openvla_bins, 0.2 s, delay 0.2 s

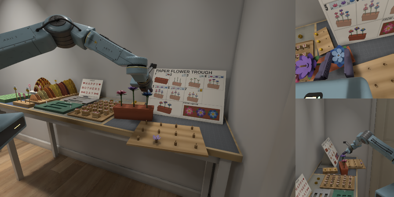R 12 -44 696, 29 43 86, 93 10 -36, 32. Camera 1084, 2 -97 -26

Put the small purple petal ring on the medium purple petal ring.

128 127 127 128 128 128 137
